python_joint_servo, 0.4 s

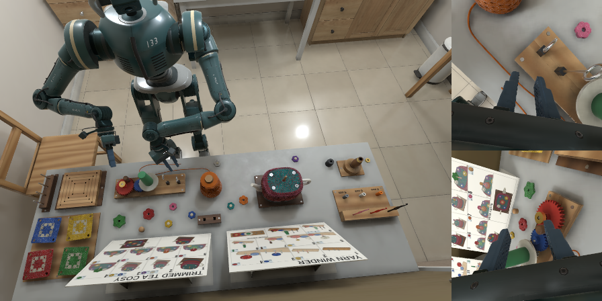R joints 25 53 -55 136 -1 -75 -49, 441 -186 155, 82 4 -57, -48 -48 -73, 50. L joints 61 17 -86 101 -140 100 114, 447 54 80, 35 22 -91, 55 -84 1, 24. Torso joints 446. Base. Camera 869 275 1052, -44 2 -90, 9 100 -2
right.servo_j([0.434, 0.921, -0.967, 2.367, -0.010, -1.307, -0.853])
right.gripper.move(0.050)
left.servo_j([1.072, 0.305, -1.506, 1.756, -2.450, 1.744, 1.981])
left.gripper.move(0.024)
torso.move(0.446)
base.move(0.000, 0.000, 0.000)

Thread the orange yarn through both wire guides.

right.servo_j([0.304, 0.753, -0.975, 2.329, -0.250, -1.358, -0.598])
left.servo_j([1.135, 0.255, -1.551, 1.694, -2.266, 1.758, 2.293])
